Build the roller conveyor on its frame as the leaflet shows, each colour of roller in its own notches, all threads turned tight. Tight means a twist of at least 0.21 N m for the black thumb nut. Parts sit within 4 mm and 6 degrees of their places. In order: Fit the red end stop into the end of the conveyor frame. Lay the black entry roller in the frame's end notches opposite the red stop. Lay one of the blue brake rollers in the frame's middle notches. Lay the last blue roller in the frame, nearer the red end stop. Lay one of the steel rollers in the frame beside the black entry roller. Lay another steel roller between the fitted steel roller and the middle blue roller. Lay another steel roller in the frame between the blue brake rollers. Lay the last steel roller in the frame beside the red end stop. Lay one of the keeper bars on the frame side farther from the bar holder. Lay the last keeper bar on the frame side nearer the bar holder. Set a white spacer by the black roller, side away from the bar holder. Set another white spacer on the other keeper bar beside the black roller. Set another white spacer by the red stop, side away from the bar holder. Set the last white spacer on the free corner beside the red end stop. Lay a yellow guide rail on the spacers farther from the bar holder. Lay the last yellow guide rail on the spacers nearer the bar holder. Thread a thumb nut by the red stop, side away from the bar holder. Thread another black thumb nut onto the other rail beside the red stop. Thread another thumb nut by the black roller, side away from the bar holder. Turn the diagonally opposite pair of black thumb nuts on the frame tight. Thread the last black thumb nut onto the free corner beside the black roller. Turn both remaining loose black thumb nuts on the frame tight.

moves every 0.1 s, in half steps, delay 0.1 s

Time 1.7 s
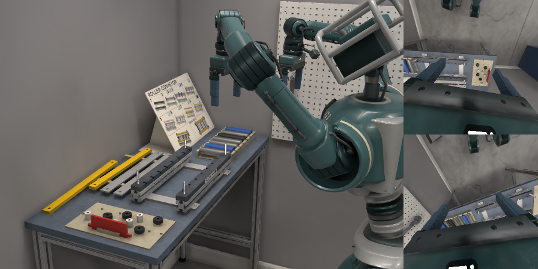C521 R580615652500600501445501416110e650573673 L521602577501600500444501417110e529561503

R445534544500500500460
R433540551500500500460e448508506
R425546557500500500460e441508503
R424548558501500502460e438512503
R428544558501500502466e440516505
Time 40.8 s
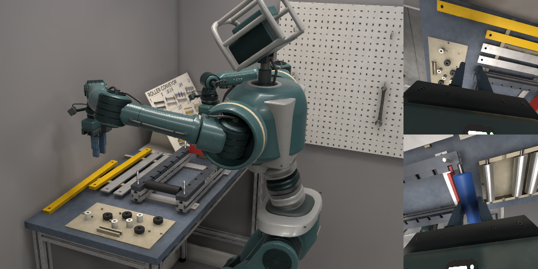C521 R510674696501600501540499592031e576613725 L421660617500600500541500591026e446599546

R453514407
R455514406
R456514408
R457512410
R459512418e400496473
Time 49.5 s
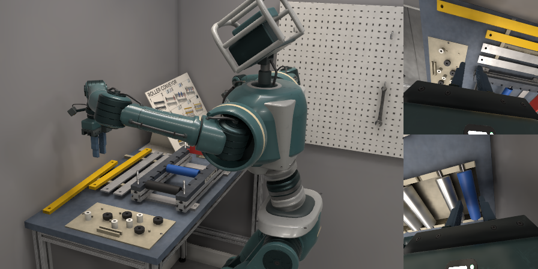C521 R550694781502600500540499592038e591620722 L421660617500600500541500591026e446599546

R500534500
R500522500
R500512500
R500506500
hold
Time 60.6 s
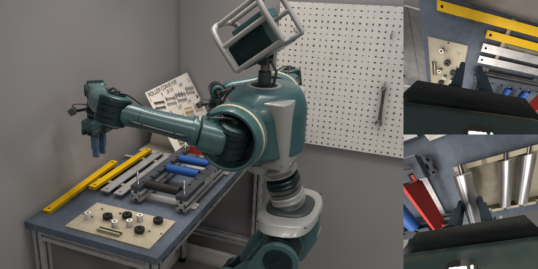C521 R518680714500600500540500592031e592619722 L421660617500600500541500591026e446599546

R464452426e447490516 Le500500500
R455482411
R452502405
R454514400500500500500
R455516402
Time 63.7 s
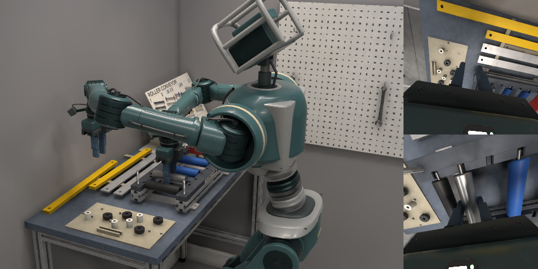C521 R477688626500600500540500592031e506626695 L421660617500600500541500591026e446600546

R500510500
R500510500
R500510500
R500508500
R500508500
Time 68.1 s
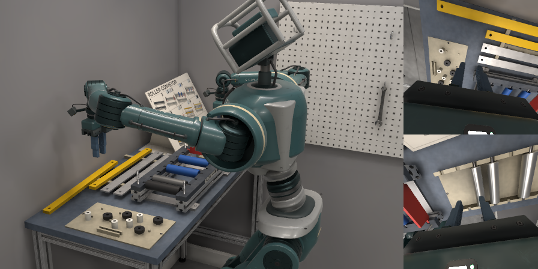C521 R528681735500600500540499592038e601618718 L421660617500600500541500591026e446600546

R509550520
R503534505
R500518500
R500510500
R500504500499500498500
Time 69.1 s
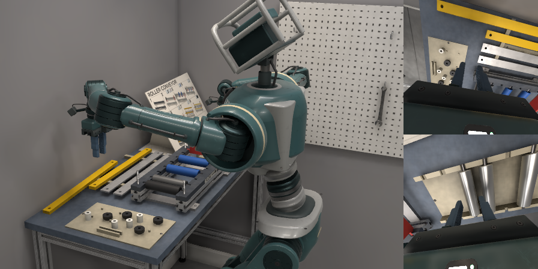C521 R530689738501600501540499592038e600619718 L421660617500600500541500591026e446600546

R500532500
R500544500
R500546500
R499536498
R500524500
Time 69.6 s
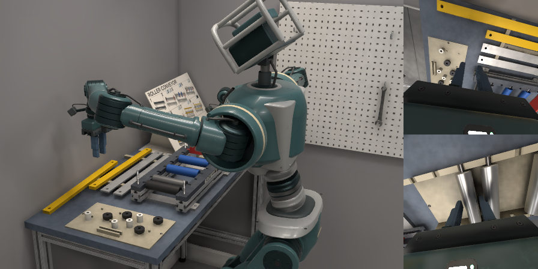C521 R530699737501600500540499592038e598619720 L421660617500600500541500591026e446600546

R500514500
hold
R500502500
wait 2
R500500500500500500462
hold
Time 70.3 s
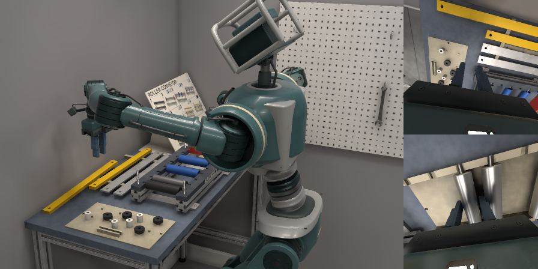C521 R530701738501600501540499592038e598620720 L421660617500600500541500591026e446600546

hold
hold
R500498500
R500482500
R500456500
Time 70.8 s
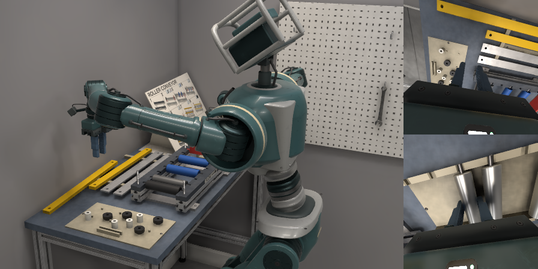C521 R530700738501600501540499592031e598619720 L421660617500600500541500591026e446600546

R500428500
R497408499
R493402488e511500496
R488402475e503502501
R476424449e489502506
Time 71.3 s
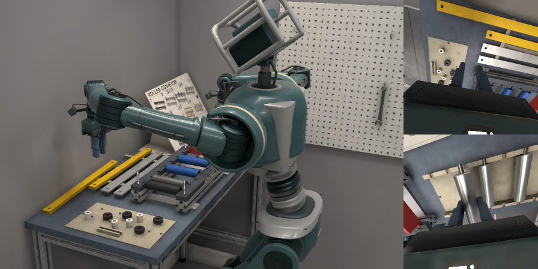C521 R528677735501600501540499592031e601619718 L421660617500600500541500591026e446600546

R463450425
R455480411
R453500407
R454510404
R454512404e440496519 Le500498500
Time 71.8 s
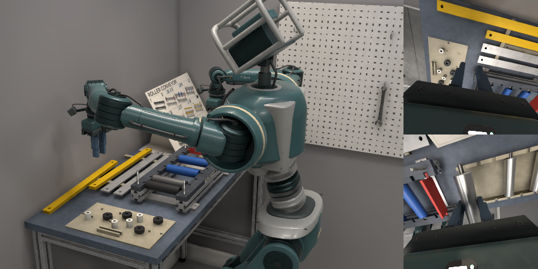C521 R517672712501600501540499592031e591619722 L421660617500600500541500591026e446600546

R454512404e430492518
R455510406500500500500
R457512405
R455510406
R454510404
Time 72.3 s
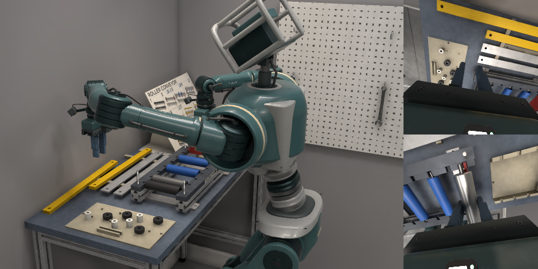C521 R505675687501600501540499592031e569619726 L421660617500600500541500591026e446600546

R454510404
R454510404e387498485
R455510406
R456510408
R457510410
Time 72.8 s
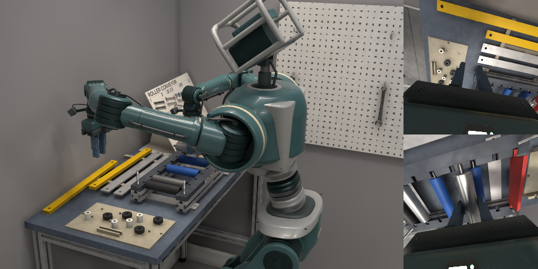C521 R493678661501600501540499592031e539620720 L421660617500600500541500591026e446600546

R462510418
R466508430
R470512437
R472518440
R477524454
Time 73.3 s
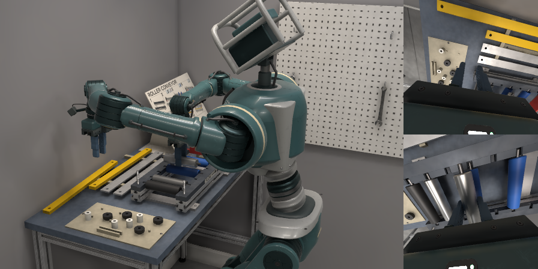C521 R484682642501600501540499592031e519623708 L421660617500600500541500591026e446600546

R484530468
R493524483
R497516495
hold
R500502500
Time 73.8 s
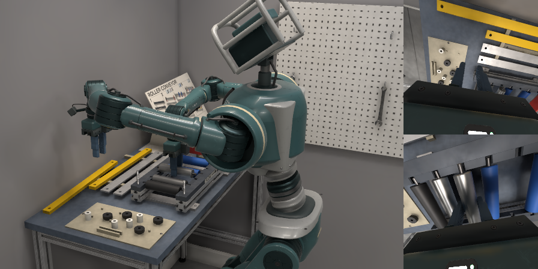C521 R482687637500600501540499592031e515626705 L421660617500600500541500591026e446600546

R500500500
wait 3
R502502499
R502506499
R502510499
R499510498
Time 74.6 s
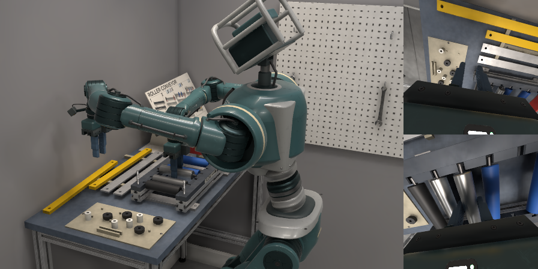C521 R483689637500600501540499592031e515627704 L421660617500600500541500591026e446600546

R499508498
R502508499
R503510501
R501510502
R500510500
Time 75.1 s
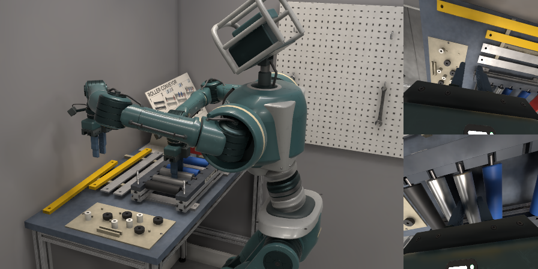C521 R483692637500600501540499592031e515629704 L421660617500600500541500591026e446600546

R500510500
hold
hold
R500500500
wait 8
R500500500500500500510
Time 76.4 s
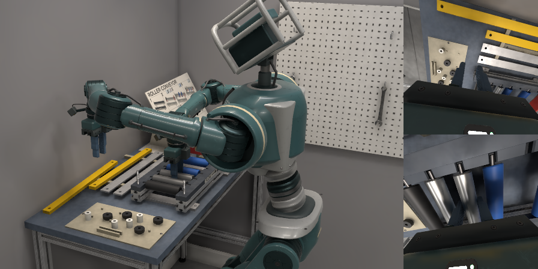C521 R483692637500600501540499592031e515629704 L421660617500600500541500591026e446600546

R500500500500500500507
hold
hold
R500490500
R500470500
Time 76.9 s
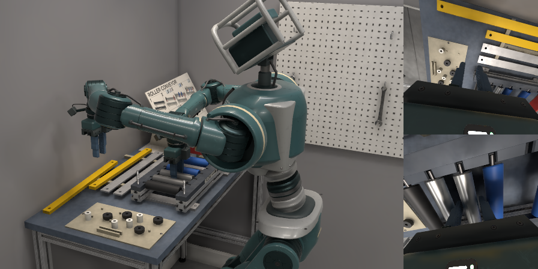C521 R483692637500600501540499592038e515629704 L421660617500600500541500591026e446600546

R499446503
R503422510
R512416525
R525430553
R535456576
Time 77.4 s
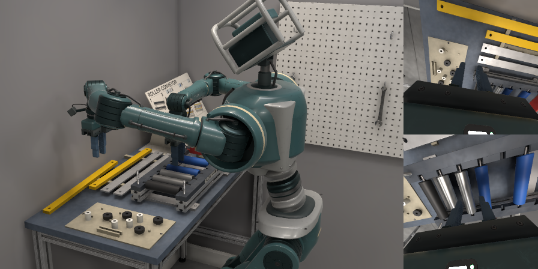C521 R485674643500600501540500592038e520620709 L421660616500600500541500591026e446600546

R543484590
R545502594
R545510594
R545512594
R545512594e611500528
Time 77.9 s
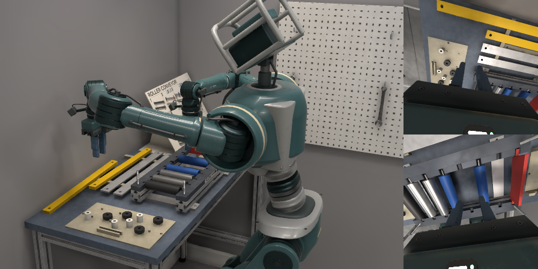C521 R496673668500600500540500592038e547620723 L421660617500600500541500591026e446600546

R546512596e614496520
R546512596e610498508
R545512594
R545512594
R545512594
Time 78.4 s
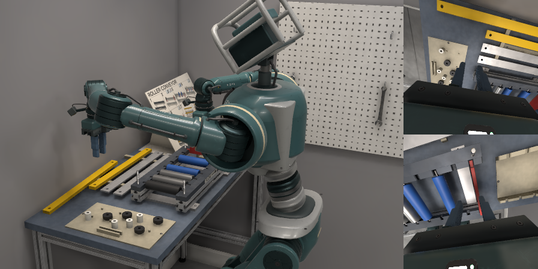C521 R507676691501600500540500592038e571620726 L421660617500600500541500591026e446600546

R545510594
R545510594
R544510597
R544512597
R545512594
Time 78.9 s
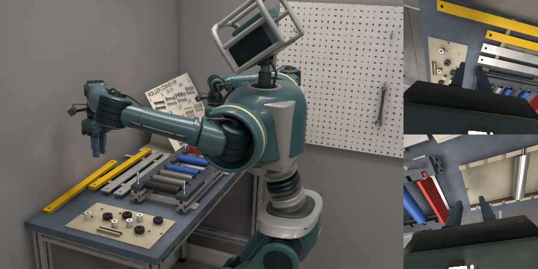C521 R521679719501600500540499592038e595619721 L421660617500600500541500591026e446600546

R542510589
R538510582
R533510573
R530512566
R527518558
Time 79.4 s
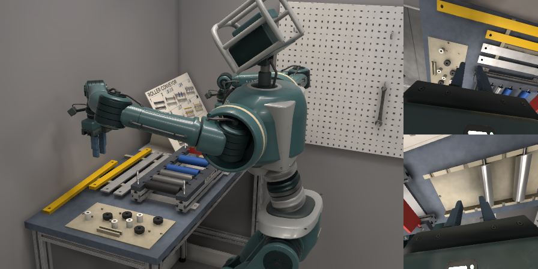C521 R531682740501600500540499592038e601618718 L421660617500600500541500591026e446600546

R524526551
R519530538
R509526520
R503518505
R500510500
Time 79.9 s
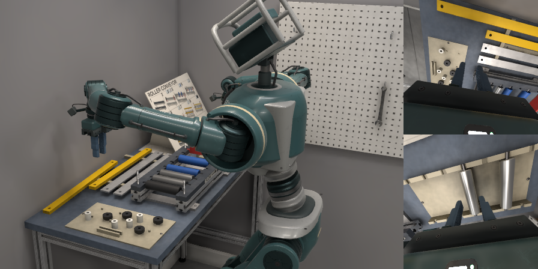C521 R535689748501600501540499592038e601618718 L421660617500600500541500591026e446600546

hold
hold
hold
R499520498
R499538498
R500546500
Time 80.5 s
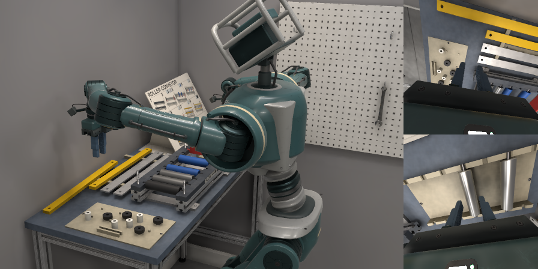C521 R535692748502600501540499592038e600618718 L421660617500600500541500591026e446600546

R500544500
R500534500500500500500
R500524500
R500512500
R500506500
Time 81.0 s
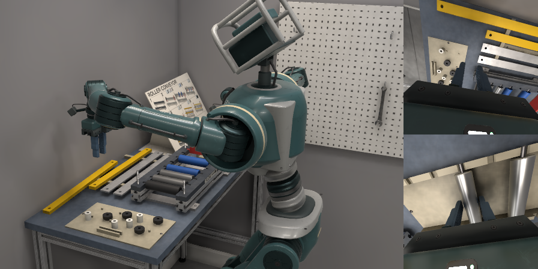C521 R535701748502600501540499592038e598619719 L421660617500600500541500591026e446600546

hold
hold
hold
R500498500500500500462
hold
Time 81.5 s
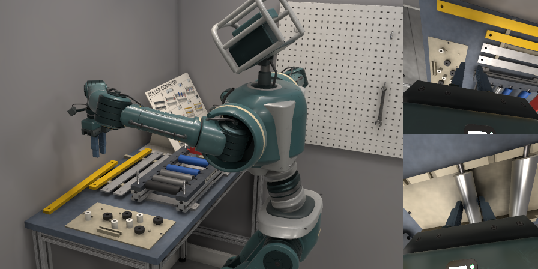C521 R535701748502600501540499592036e598619719 L421660617500600500541500591026e446600546

hold
hold
R499488498
R498464496
R493438488
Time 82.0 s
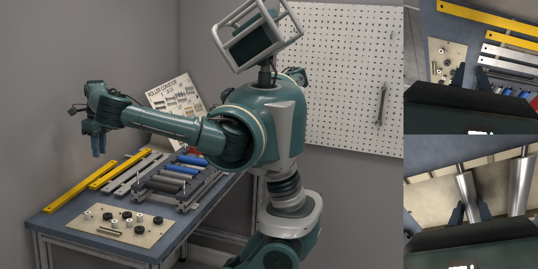C521 R535698748502600501540499592031e599619719 L421660617500600500541500591026e446600546

R486420475
R478422455
R468436433
R461458417
R456474408
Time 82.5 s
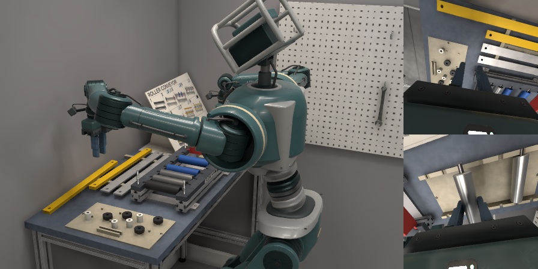C521 R528681734501600501540498592031e600618718 L421660617500600500541500591026e446600546

R455484406
R455486406
R455486406
R455484406
R455484406
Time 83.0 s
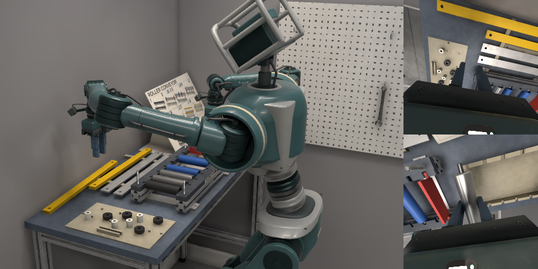C521 R516677709501600501540499592031e589620723 L421660617500600500541500591026e446600546

R455484406e424504519
R455486406
R453484407
R455484406
R455484406
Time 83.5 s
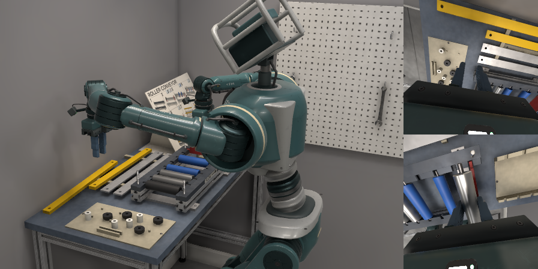C521 R504673683501600501540499592031e565622726 L421660617500600500541500591026e446600546

R455492406
R455502406
R461526421
R474554444e441522480
R484566468
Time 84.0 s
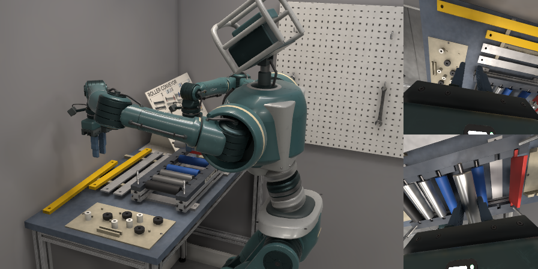C521 R493678661501600501540499592031e540626720 L421660617500600500541500591026e446600546

R493558488
R498542496
R500522500
R500510500
hold
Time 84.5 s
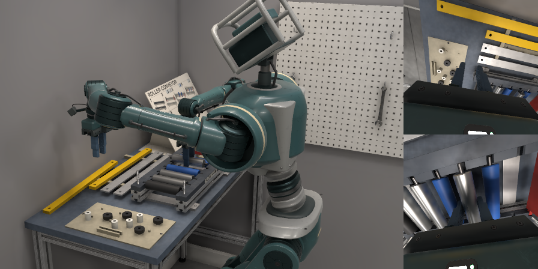C521 R493688660501600500540499592031e538631719 L421660617500600500541500591026e446600546

hold
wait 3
R502502499
R503506501
R503508501
R502508499
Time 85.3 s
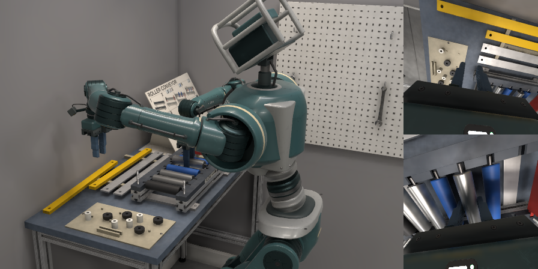C521 R493689660501600500540499592031e539631719 L421660617500600500541500591026e446600546

R500510500
R500510500
R500510500499500503500
R500508500
R500508500
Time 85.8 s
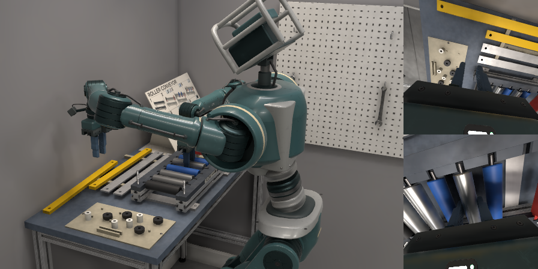C521 R493692660500600500540500592031e540633719 L421660617500600500541500591026e446600546

R500510500
R500508500
hold
hold
R500500500
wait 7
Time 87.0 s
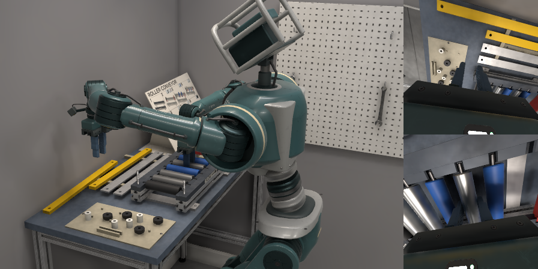C521 R493693660500600500540500592031e540633719 L421660617500600500541500591026e446600546

R500500500500500500510
R500500500500500500507
hold
hold
R500494500
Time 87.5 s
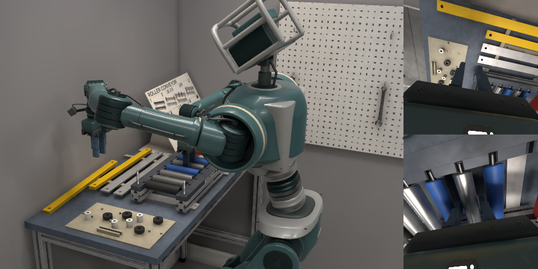C521 R493693660500600500540500592038e540633719 L421660617500600500541500591026e446600546

R500476500
R501452502
R505426509
R511414524
R524428551
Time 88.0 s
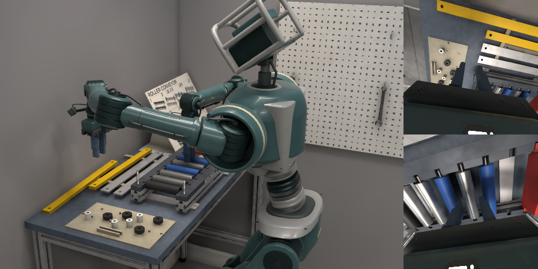C521 R494681661499600500540500592038e540629720 L421660617500600500541500591026e446600546

R534452575
R543480590
R546502596
R547514597501500497500
R547514597
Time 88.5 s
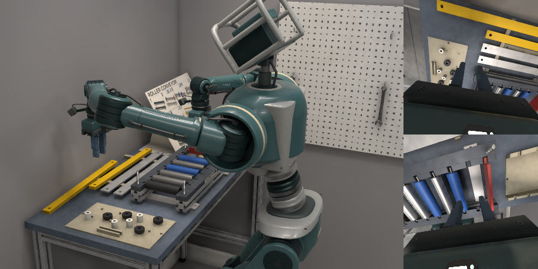C521 R505673685500600500540500592038e568623726 L421660617500600500541500591026e446600546

R547514597
R547514597
R545514598
R544514597
R544514597
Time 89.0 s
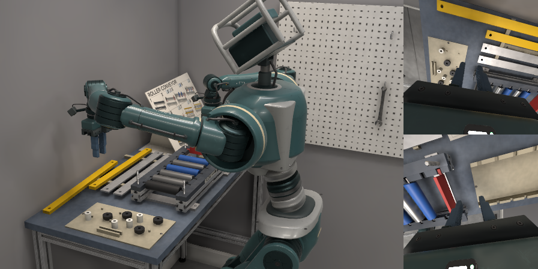C521 R517677712501600500540500592038e591620722 L421660617500600500541500591026e446600546

R547514597
R547514597
R547514597
R545514598
R544514597
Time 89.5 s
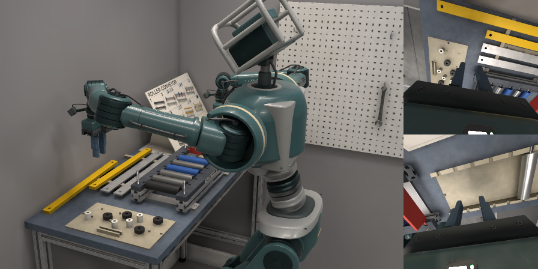C521 R529681738501600500540499592038e601617718 L421660617500600500541500591026e446600546

R543514590
R539512583
R532510571
R526508556
R522508547
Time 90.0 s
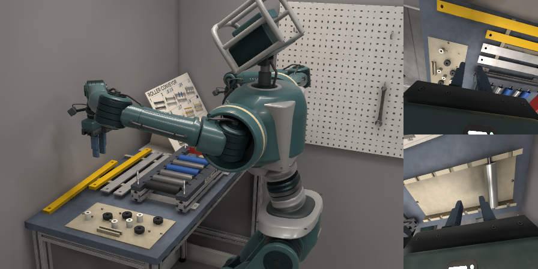C521 R539684758502600500540499592038e601617718 L421660617500600500541500591026e446600546

R521510546
R520512544
R519516539
R514516529
R507516517
